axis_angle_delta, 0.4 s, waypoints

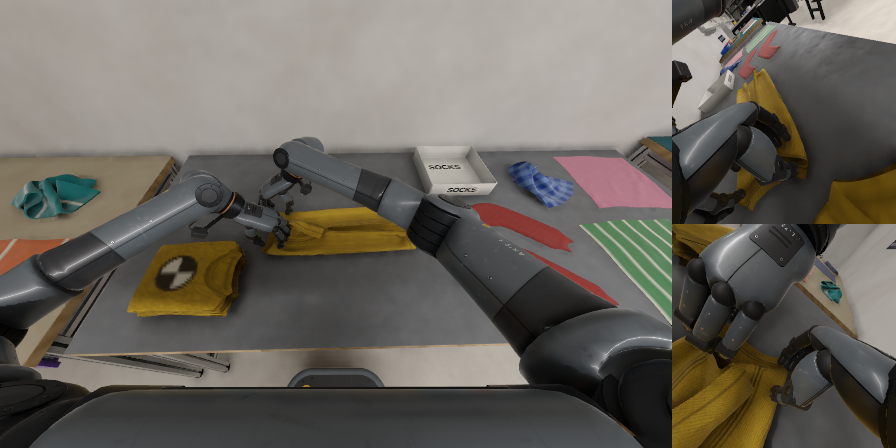R 581 174 835, -1 0 -100, -6 100 0, 33, tips 17 22 123, 26 71 125, 6 72 125, -15 72 121. L 466 180 838, 0 0 -100, -6 100 0, 33, tips 17 -22 124, 26 -71 125, 6 -72 125, -15 -72 121. Base. Head 0 52. Camera 125 0 1357, 62 0 -79, 0 -100 0

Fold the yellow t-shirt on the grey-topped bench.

right position: -0.1 0.0 -1.7; gripper: 3.3; thumb: 0.0 0.0 0.0; index: 0.0 0.0 0.0; middle: 0.0 0.0 0.0; ring: 0.0 0.0 0.0
left position: -0.1 0.0 -1.8; gripper: 3.3; thumb: 0.1 0.0 0.0; index: 0.0 -0.1 0.0; middle: 0.0 0.0 0.0; ring: 0.0 0.0 0.0
base: 0.0 0.0 0.0
head: 0.1 0.0
